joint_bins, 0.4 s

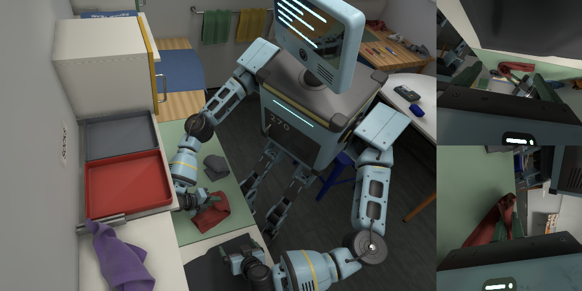R joints 80 8 -80 42 116 -107 -39, 412 -57 42, -82 32 -46, -46 9 88, 11. L joints 87 34 -83 68 123 -76 -97, 502 134 79, -36 -66 -67, 88 -48 0, 110. Torso joints 443. Base. Camera 854 272 1012, -51 -42 -75, -72 69 10

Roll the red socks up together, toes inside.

129 126 128 125 126 129 125 14 128 128 128 128 128 128 128 255 128 128 128 128
